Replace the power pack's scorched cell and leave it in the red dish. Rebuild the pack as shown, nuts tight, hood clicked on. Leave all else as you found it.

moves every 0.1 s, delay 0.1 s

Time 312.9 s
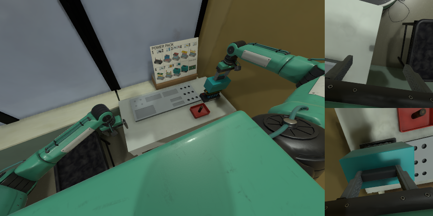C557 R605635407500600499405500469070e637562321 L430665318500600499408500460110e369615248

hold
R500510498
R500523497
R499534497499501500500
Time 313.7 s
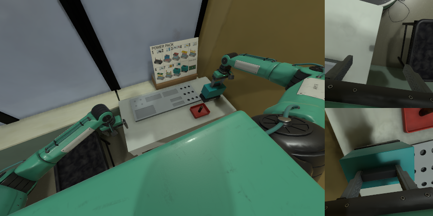C557 R605655407499600495405498470070e633569325 L430664318500600499408500460110e369615248

R499502498
R498498495
R498498494
R498499495501500500500
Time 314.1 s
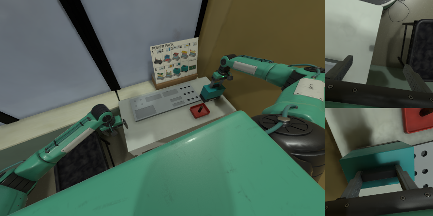C557 R605656407499600496405498470070e633569325 L430664318500600499408500460110e369615248

R498499495501500500500
R498499496502500500500
R498499496
R499500498501500500500
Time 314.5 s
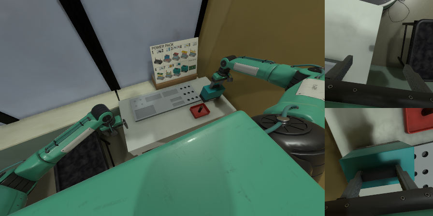C557 R605657406500600499405500469070e634568324 L430664318500600499408500460110e369615248

R500502500
hold
hold
hold
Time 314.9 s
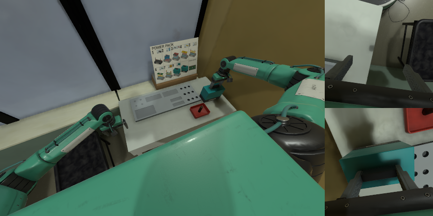C557 R605657406500600499405500469070e634568324 L430665318500600499408500460110e370615248

R500503499
R500506499e496501505
R500508499
R500510499
hold
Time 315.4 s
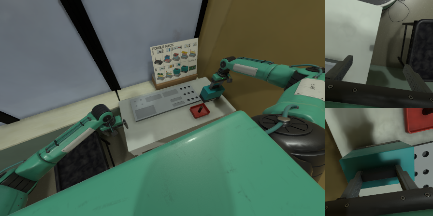C557 R605658407500600499405500469070e634568325 L430665319500600499408500460110e370615249

hold
R499505499
R499501499
R499500499 L500499500
R499499499
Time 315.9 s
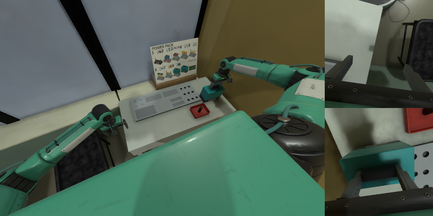C557 R605658406500600499405500469070e634568324 L430665319500600499408500460110e370615248

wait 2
R501499500500500499500
R503498500501500498500
R507498501501500497500
R510498502
R514498504
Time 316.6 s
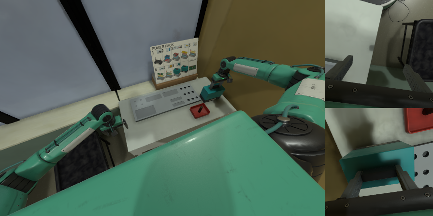C557 R607658406500600499405500469070e634568324 L430665318500600499408500460110e370615248

R515498504
R516498504
R515498503
R513498503
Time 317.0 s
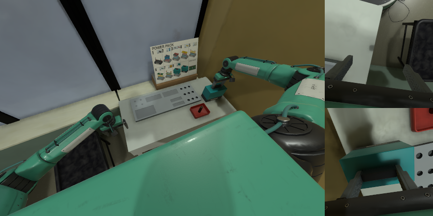C557 R611658408500600499405500469070e634568324 L430665318500600499408500460110e370615248

R512498503
hold
R505498500501501498500
R501498498500501499500
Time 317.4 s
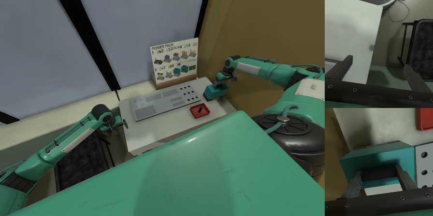C557 R613658409500600499405500469070e634568324 L430665318500600499408500460110e370615248

R499498498500501500500
R499497498
hold
R499496498
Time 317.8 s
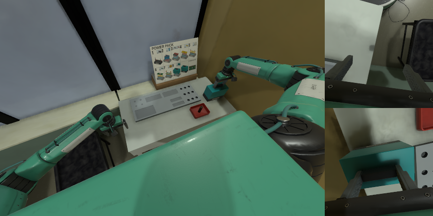C557 R613658409500600499405500469070e634568324 L430665318500600499408500460110e369615247

R499495498
hold
R499495498
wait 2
R499496498500500500521
hold
